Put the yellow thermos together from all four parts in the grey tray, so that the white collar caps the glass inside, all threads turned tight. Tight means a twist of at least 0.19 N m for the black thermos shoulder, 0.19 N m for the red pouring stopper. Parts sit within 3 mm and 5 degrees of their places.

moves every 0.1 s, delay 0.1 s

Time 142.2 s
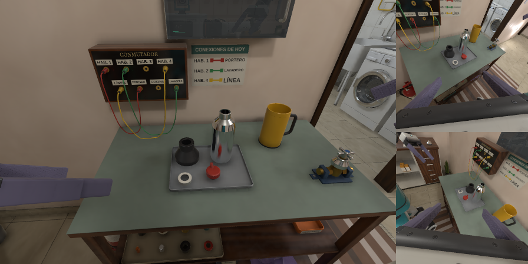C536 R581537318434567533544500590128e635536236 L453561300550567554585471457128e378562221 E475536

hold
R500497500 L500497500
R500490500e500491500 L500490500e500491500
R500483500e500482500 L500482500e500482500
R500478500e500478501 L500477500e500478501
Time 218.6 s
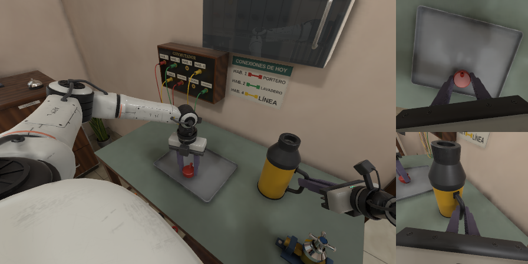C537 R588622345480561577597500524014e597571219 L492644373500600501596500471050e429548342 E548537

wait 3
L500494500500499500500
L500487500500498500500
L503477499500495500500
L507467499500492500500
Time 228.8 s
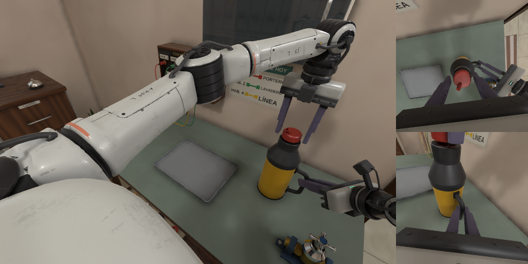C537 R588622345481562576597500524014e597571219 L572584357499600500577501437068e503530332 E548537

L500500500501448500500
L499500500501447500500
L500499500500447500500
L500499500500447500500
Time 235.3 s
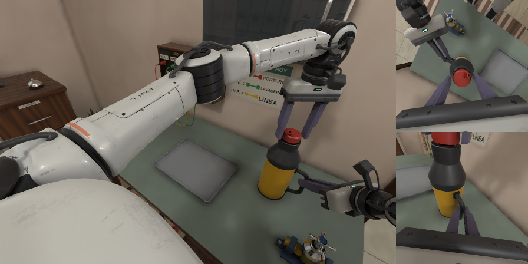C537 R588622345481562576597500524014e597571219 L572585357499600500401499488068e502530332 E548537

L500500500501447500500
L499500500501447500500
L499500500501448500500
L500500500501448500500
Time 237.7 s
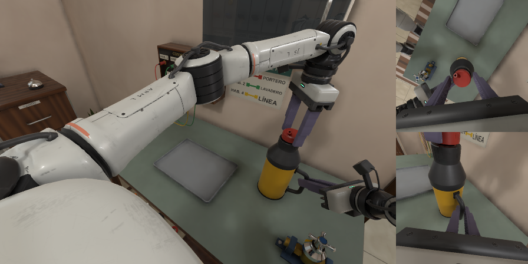C537 R588622345481562576597500524014e597571219 L572585357499600500495500600068e502530333 E548537

hold
L500500500
L500500500500500500460
L500500500500500500490
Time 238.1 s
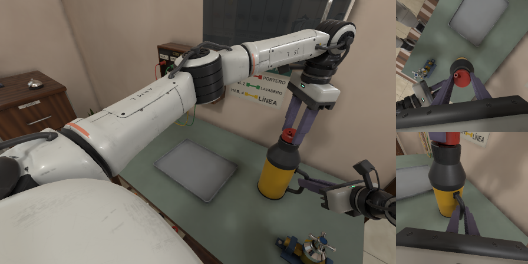C537 R588622345481562576597500524014e597571219 L572585356499600500491500600050e502530333 E548537

L500500500500500500490
L500500500500500500490
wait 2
L500500500499523500500
L500500500499545500500
L500500500499552500500
L500500500499553500500
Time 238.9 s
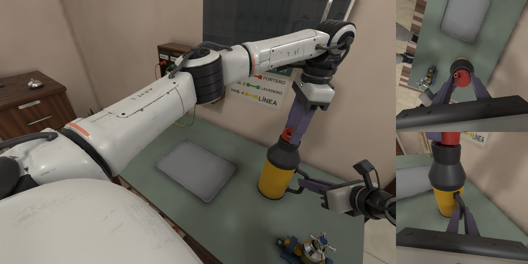C537 R588622345481562576597500524014e597571219 L572585357499600500525500597050e502530333 E548537

L500500499499553500500
L500500499499553501500
L499500499499553501500
L499500499498553501500
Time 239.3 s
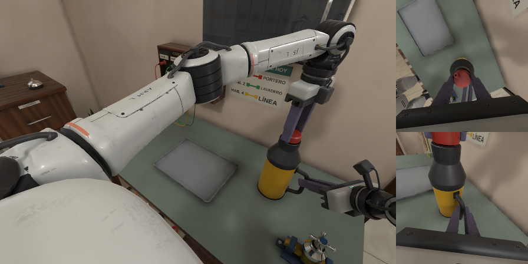C537 R588622345481562576597500524014e597571219 L572585357500600501588500548050e502530333 E548537

L499500499498553501500
L499500499499553502500
L499500499500553502500
L498500499499553501500
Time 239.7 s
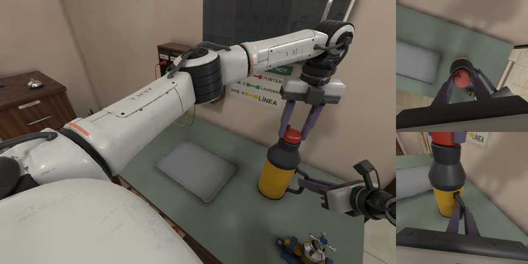C537 R588623345481562576597500524014e597571219 L572585357500600500595500469050e502530333 E548537

L498500500499553501500
L499500500500553501500
L499500500500553501500
L499500500500553501500
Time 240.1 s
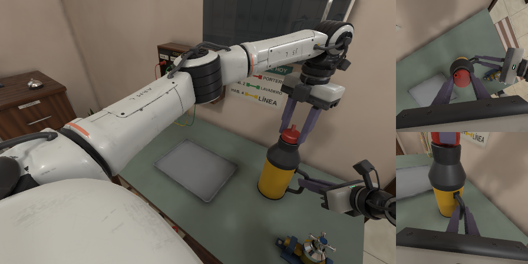C537 R588622345481562576597500524014e597571219 L572585356500600500543500410050e502530333 E548537

L499500500500553501500
L499500500500553501500
L499500500500553501500
L499500500500553501500
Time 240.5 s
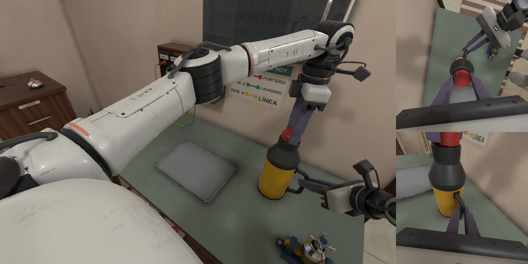C537 R588622345481562576597500524014e597571219 L572585356500600500464500407050e502530333 E548537

L499500500500553501500
L499500500500553501500
L499500501499553501500
L499500501499553501500
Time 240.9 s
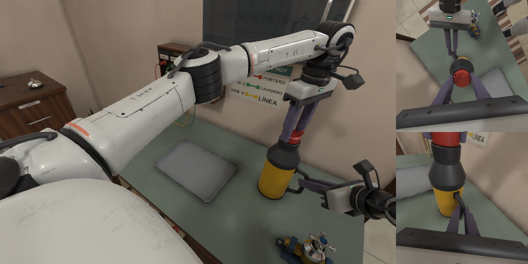C537 R588622345481562576597500524014e597571219 L572585356500600500407500463050e502530333 E548537

L499500500500553501500
L499501499500554501500
L499500500500553501500
L499500500500551501500
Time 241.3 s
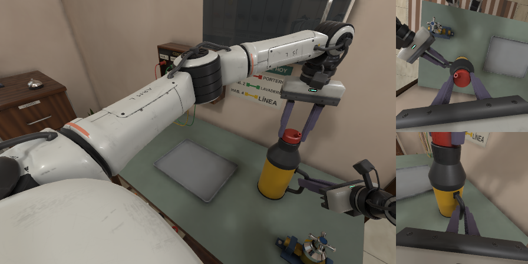C537 R588622345481562576597500524014e597571219 L572585356500600500410500543050e501530333 E548537

L499500500500542501500
L499500500500530501518
L499500500500517501500
L500500500500507502500
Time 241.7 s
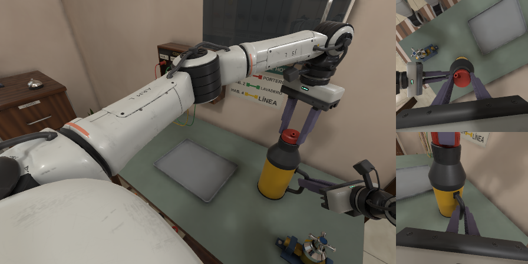C537 R588622345481562576597500524014e597571219 L572585356500600500453500588050e501530333 E548537

L500500500500503502500
L500500500500501501500
hold
hold
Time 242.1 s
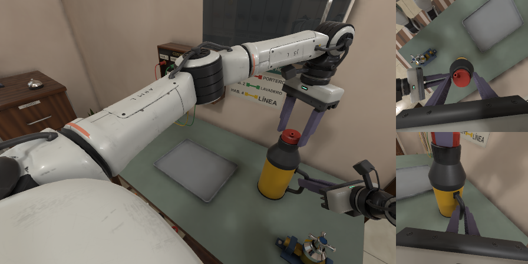C537 R588622345481562576597500524014e597571219 L572585357499600500459500591068e502530333 E548537

hold
hold
L500500500500478500500
L500500500501457500500
L500500499501451500500
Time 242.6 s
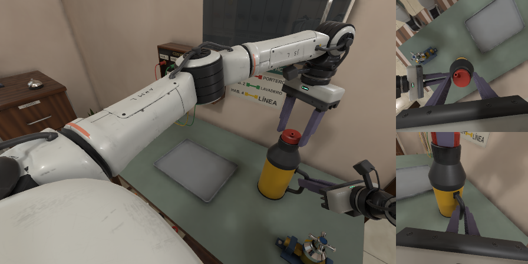C537 R588622345481562576597500524014e597571219 L572585357499600500447500585068e502530332 E548537

L499500500501450500500
L499500500500450500500
L500500500500450500500
L501500500501450500500
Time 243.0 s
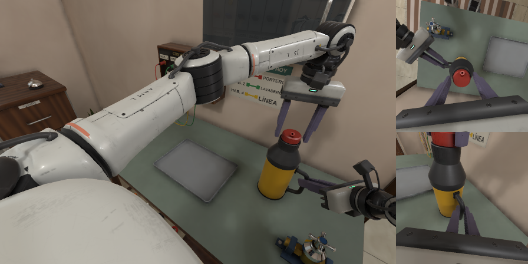C537 R588622345481562576597500524014e597571219 L571585357499600500403499524068e502530333 E548537

L500500500501450500500
L500500499501450500500
L500500500500450500500
L500500500500450499500
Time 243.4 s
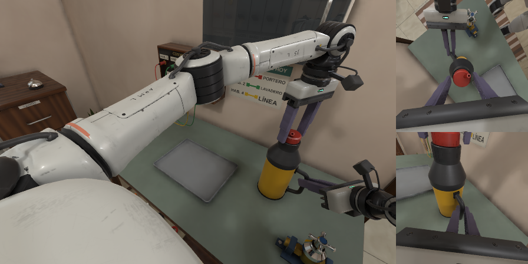C537 R588622345481562576597500524014e597571219 L572585356498600500414499450068e502530332 E548537

L500500500501450500500
L499500500501450500500
L500500499501450500500
L500500500501450500500
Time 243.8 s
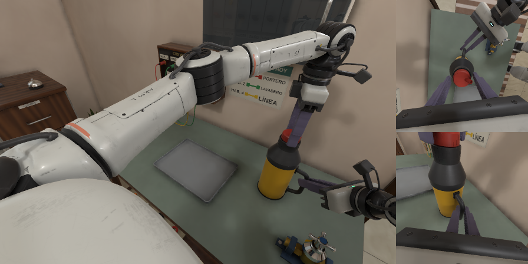C537 R588622345481562576597500524014e597571219 L572585356499600500473500404068e502530333 E548537

L500500500500452500500
L500500500500460500500
L500500500501471500460
L500500500501483500460
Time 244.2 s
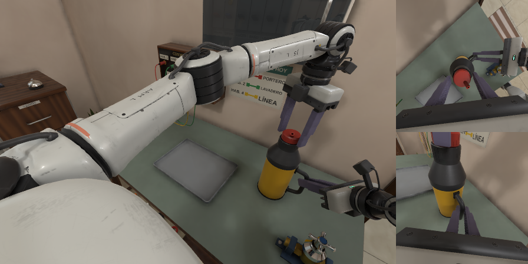C537 R588622345481562576597500524014e597571219 L572585356499600500542500409068e502530333 E548537

L500500500500492500460
hold
hold
L500500500500500500460
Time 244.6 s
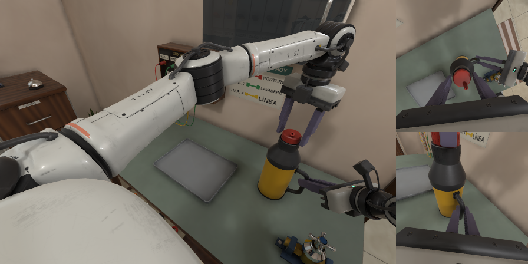C537 R588622345481562576597500524014e597571219 L572585356499600500557501418065e502530332 E548537

L500500500500500500490
L500500500500500500490
L500500500500500500490
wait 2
L500500500500518500500
L500500500500536500500
L500500500499541500500
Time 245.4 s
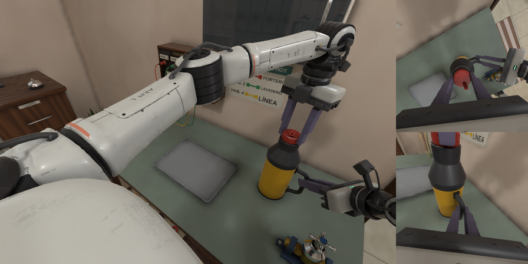C537 R588622345481562576597500524014e597571219 L572585356499600500554501416051e502530332 E548537

L500500500499541500500
L500500499499542500500
L500500499499542500500
L500500499499541500500
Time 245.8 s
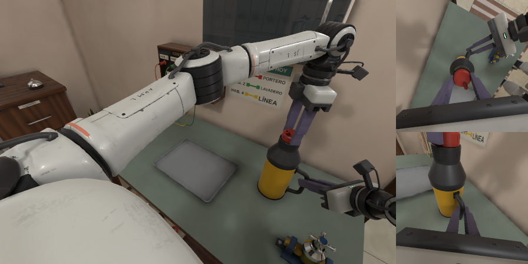C537 R588622345481562576597500524014e597571219 L572585356499600501485501401051e502530333 E548537

L499500499498540500500
L499500499498536501500
L499500499499529501500
L499500497499520501500
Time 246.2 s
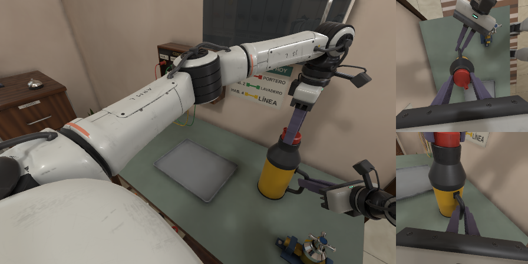C537 R588623345481562576597500524014e597571219 L572585357500600501434501425051e502530333 E548537

L500500497498512501500
hold
hold
hold
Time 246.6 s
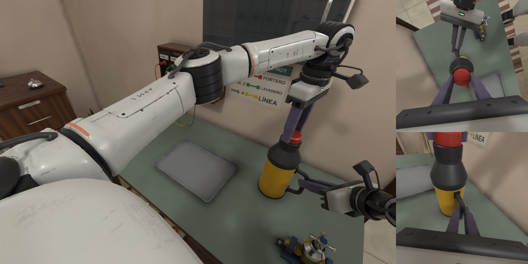C537 R588623345481562576597500524014e597571219 L572585357499600501422500438050e502530333 E548537

L499501497499518501500
L499501497499533501500
L498501496498535501500
L498502495497530502500
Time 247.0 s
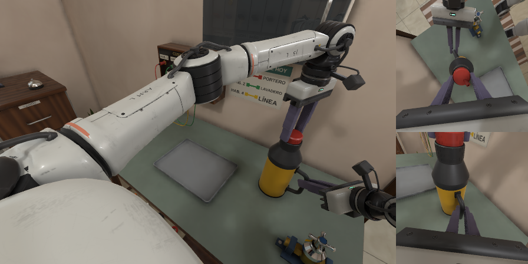C537 R588623344481562576597499525014e598571219 L572585358500600502410501457052e502530333 E548537

L498502496497521502500
L498502496498512502500
L497502496498507502500
hold
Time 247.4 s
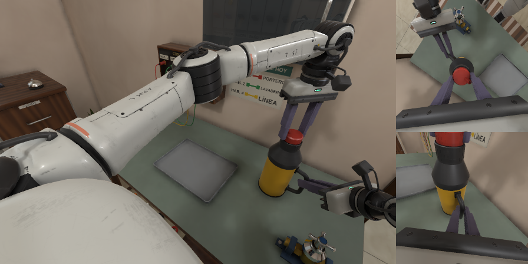C537 R588623344481562576597499525014e597571219 L572585357501600502401501484051e501530333 E548537

R502499503
hold
L500500500500500500500
hold
hold
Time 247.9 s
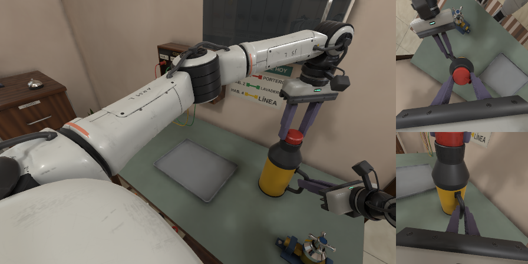C537 R588623345481562576597499525014e597571219 L572585358501600502401502485051e501530334 E548537

hold
hold
L500500500500500500500
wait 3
L500500500
hold
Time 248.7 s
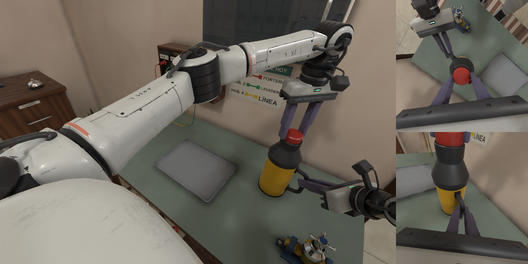C537 R588623345481562576597499525014e597571219 L573585358502600502401502485051e501530333 E548537

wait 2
L500500499500500500540
L500500499500500500540
L500500499500500500540
L500500500500500500540
L500500500500500500538
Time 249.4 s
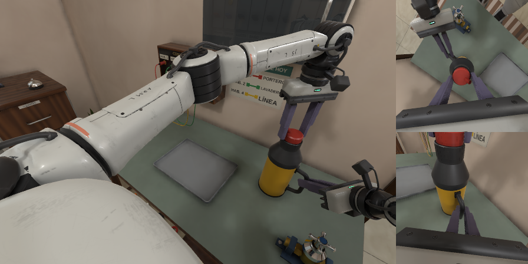C537 R588623345481562576597500525014e597571219 L573585358502600502401502485067e501530333 E548537

hold
R500499500502500500500
R500499500500500501500 L498496497499501501500
R500500500498500502528 L496492494498503502500
